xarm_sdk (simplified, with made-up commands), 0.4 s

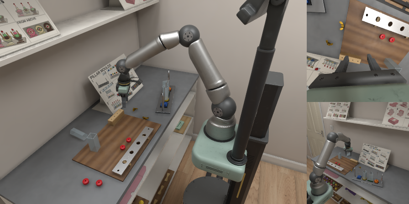R 572 75 1001, 6 6 -100, -37 93 3, 57. Camera -29 874 1671, 38 -73 -57, -90 -43 -5
arm.set_servo_cartesian([571.7, 75.4, 1000.9, 178.2, 4.5, -158.4])
arm.set_gripper_position(438)

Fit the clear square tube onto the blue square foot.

arm.set_servo_cartesian([595.6, 171.6, 992.6, 178.9, 2.5, -164.1])
